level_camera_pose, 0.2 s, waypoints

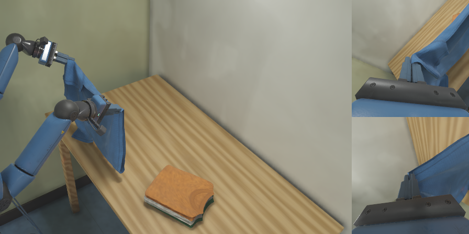R -166 837 1043, 59 45 67, -47 87 -18, 3. L -396 836 1350, 89 43 16, -14 59 -79, 6. Base. Camera 2016, 4 64 77, 100 -6 0
R458709511559545567453587482003 L401709588589543516486559421006 B500500500

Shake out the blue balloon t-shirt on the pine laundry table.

R462714514558550564451585479003 L405714591587546517485559421005
